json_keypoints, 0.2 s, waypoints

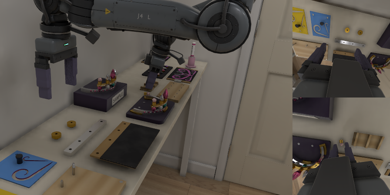R 332 -189 868, 21 6 -98, 32 -95 1, 24. L 426 269 991, 0 0 -100, 0 -100 0, 94. Base. Camera 29 817 1247, 27 -88 -38, -94 -33 8
{"right": {"points": [307.6, -195.7, 984.8, 325.3, -168.0, 867.3, 339.4, -209.9, 867.9]}, "left": {"points": [425.8, 269.1, 1111.1, 425.8, 212.0, 991.2, 425.8, 326.0, 991.1]}, "base": [0.0, 0.0, 0.000]}

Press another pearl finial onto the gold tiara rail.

{"right": {"points": [306.9, -196.2, 981.5, 327.4, -167.7, 864.6, 339.0, -210.3, 864.6]}, "left": {"points": [426.1, 269.2, 1111.2, 426.2, 212.1, 991.2, 426.2, 326.1, 991.2]}}
